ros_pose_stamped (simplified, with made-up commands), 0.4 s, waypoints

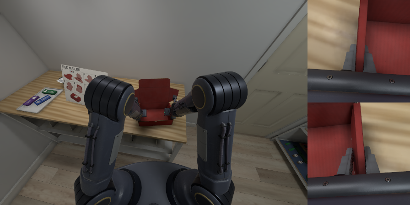R 499 -120 35, 50 5 -86, 5 -100 -3, 20. L 491 105 23, 49 2 -87, 5 -100 0, 9. Base. Head 0 49. Camera 49 0 669, 66 0 -75, 0 -100 0
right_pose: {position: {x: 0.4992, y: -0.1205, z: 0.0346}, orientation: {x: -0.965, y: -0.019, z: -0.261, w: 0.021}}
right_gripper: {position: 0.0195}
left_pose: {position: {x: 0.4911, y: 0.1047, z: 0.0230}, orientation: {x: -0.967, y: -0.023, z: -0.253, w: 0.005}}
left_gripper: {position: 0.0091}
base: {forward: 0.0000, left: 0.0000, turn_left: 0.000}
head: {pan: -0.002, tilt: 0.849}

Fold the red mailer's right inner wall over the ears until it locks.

right_pose: {position: {x: 0.5000, y: -0.1249, z: 0.0288}, orientation: {x: -0.966, y: -0.018, z: -0.258, w: 0.004}}
right_gripper: {position: 0.0000}
left_pose: {position: {x: 0.4909, y: 0.1068, z: 0.0192}, orientation: {x: -0.967, y: -0.017, z: -0.255, w: 0.006}}
left_gripper: {position: 0.0043}
base: {forward: -0.0001, left: -0.0003, turn_left: 0.000}
